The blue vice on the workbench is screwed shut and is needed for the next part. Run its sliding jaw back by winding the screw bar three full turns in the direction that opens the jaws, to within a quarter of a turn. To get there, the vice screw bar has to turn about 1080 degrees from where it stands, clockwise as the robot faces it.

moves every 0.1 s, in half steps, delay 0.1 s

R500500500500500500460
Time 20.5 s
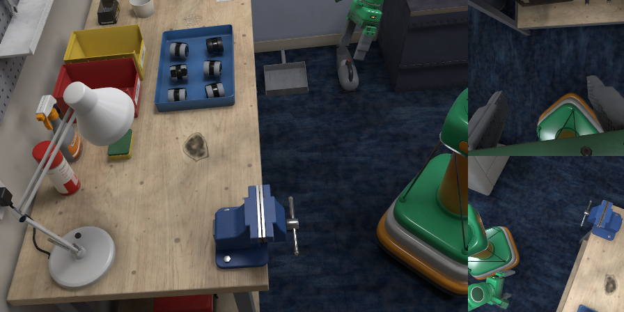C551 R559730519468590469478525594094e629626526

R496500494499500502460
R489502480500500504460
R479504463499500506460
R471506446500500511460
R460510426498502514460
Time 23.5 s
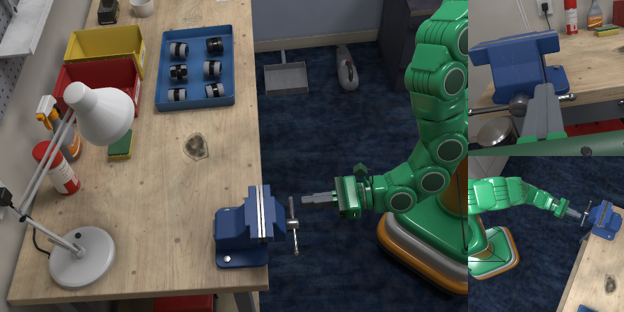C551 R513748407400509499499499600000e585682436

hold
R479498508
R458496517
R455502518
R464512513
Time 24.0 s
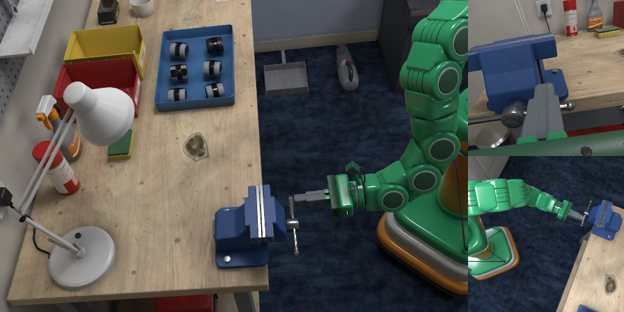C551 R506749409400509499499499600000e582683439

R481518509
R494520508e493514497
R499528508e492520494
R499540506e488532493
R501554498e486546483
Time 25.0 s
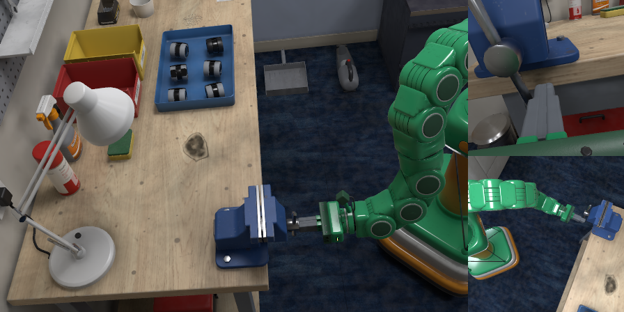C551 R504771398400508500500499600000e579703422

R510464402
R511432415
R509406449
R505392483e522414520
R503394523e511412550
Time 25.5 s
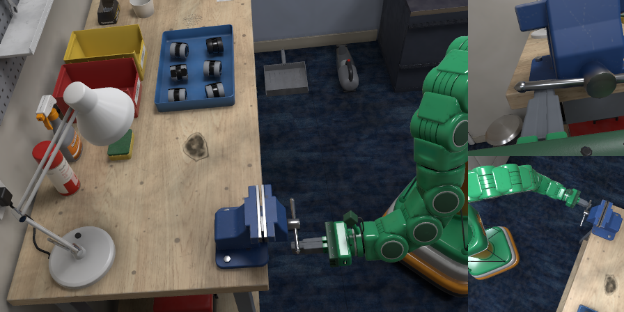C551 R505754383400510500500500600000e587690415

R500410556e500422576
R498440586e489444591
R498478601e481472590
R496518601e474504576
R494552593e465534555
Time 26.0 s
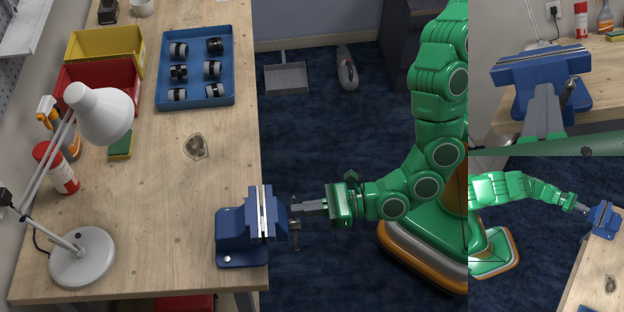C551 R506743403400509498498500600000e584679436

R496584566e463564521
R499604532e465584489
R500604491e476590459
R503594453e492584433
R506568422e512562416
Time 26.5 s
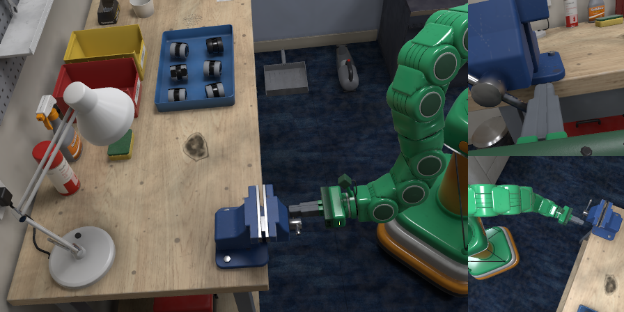C551 R505767406400508499499500600000e577699432

R507538403e527536412
R507492398e539500421
R511456400e543470436
R508422425e537442466
R508404456e529424497
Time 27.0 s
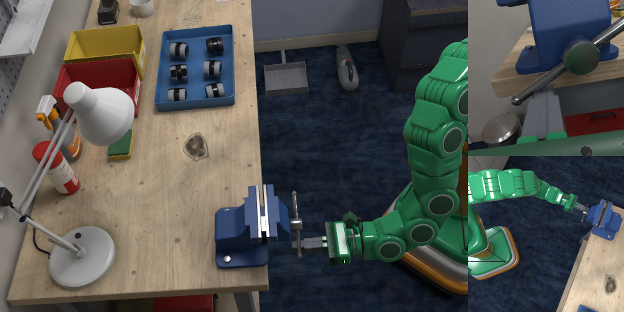C551 R506763383400509500500499600000e585698414

R503392497e516414533
R502396531
R499418567
R498452591
R495490602
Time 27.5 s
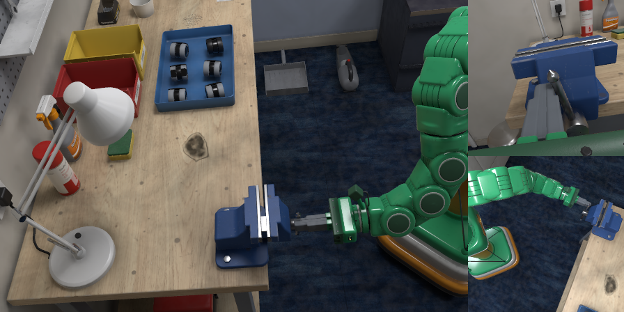C551 R507742394400509498498499600000e586680430

R494526604e473508571
R495562587e467540542
R499590558e466568514
R498604519e469586480
R500604485e479590452
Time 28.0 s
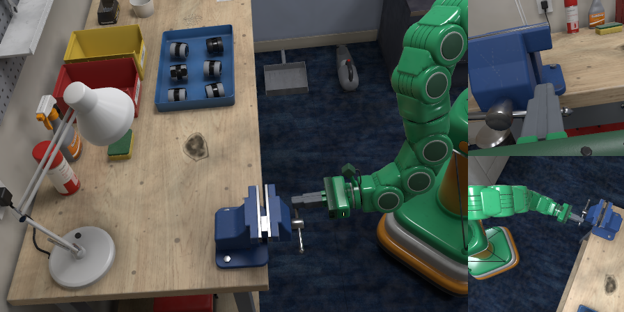C551 R507758410400508498498500600000e578692439

R504590445e497578427
R505560417e516556413
R508524401e532526411
R508486397e540494422
R509446408e542462444
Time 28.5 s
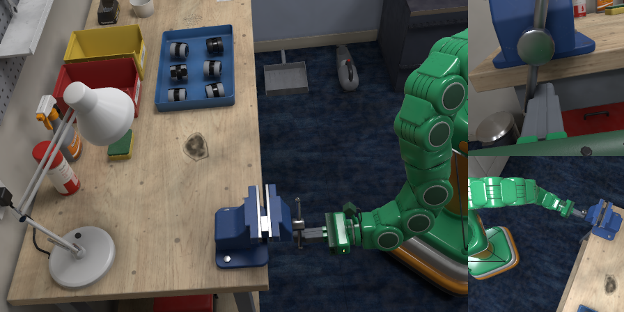C551 R507770390400509500500500600000e582703418

R509416430e536438472
R509398465e525420507
R504392502
R501400542
R498424575
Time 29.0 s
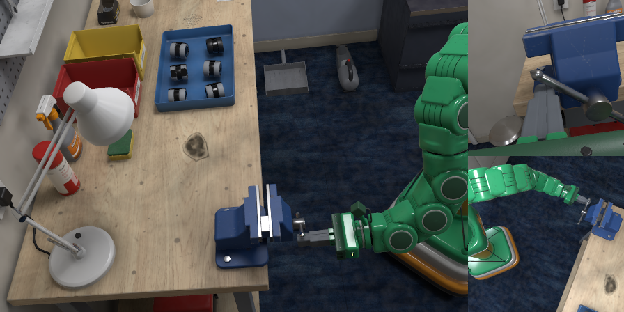C551 R509746386400510499499500600000e587684423

R498462595
R495496602e478486580
R495528592e475510557
R495544572e475528537
R497546542
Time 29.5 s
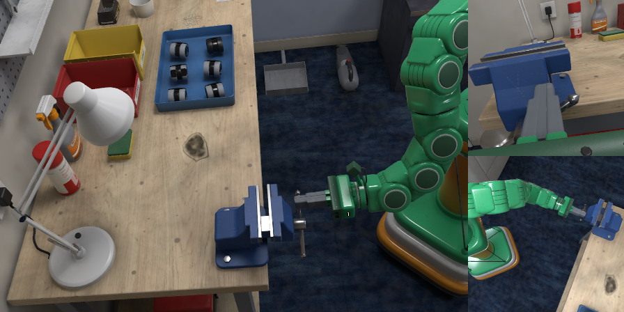C551 R509747408400509498498499600000e582682441

R498536525
R499522513
hold
hold
hold
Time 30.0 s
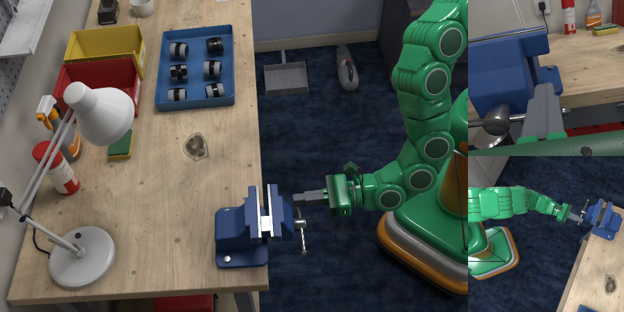C551 R508752411400509499499499600000e580686442

R506492496
R513482495
R531476494
R551476494500500500540
R568474494500500500540e539476501
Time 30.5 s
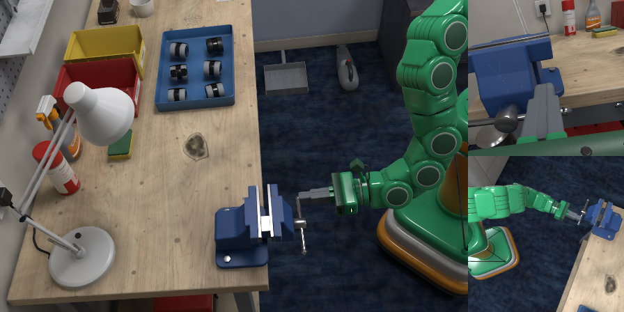C551 R515748410400509499499499600003e584683443

R573468497500500500540e545472498
R562472498502500501540e554462471
R546484498502500501540e569456436
R538484499500500500540e584454417
R535482500499500502533e596460413
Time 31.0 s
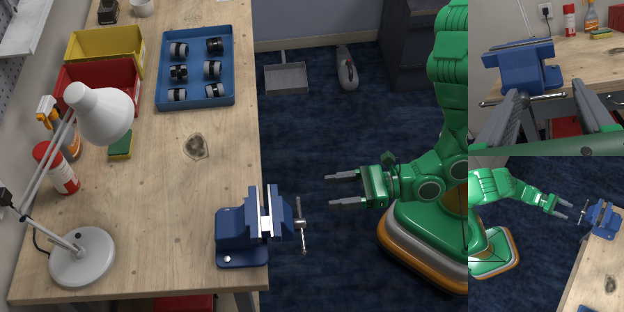C551 R530742409400509498498499600075e601672432

R533482499e601472417
R528482501e596482428
R516488498e562490457
Re524496484
R500498500
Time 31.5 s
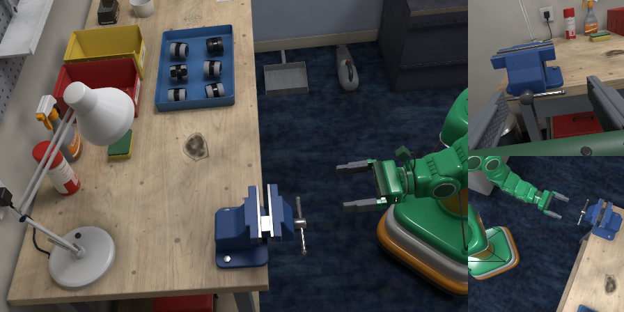C551 R536739409400509498498499600094e619668418

R500498500500502500500
hold
hold
hold
hold
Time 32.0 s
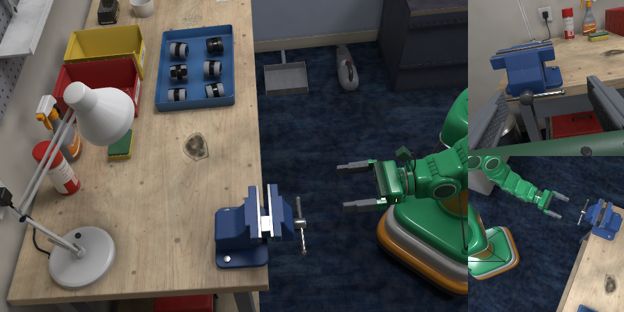C551 R536739409400509499499499600094e619668418

hold
hold
hold
hold
hold
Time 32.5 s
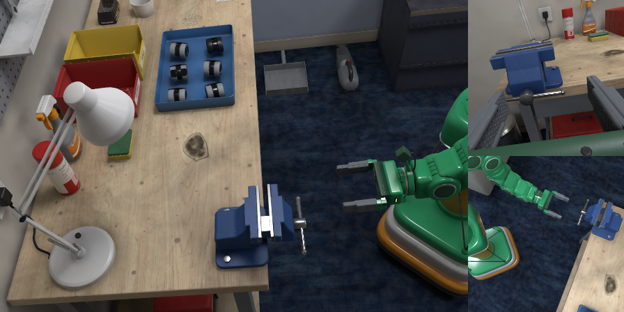C551 R536739409400509499499499600094e619668418

hold
hold
hold
hold
hold
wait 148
done
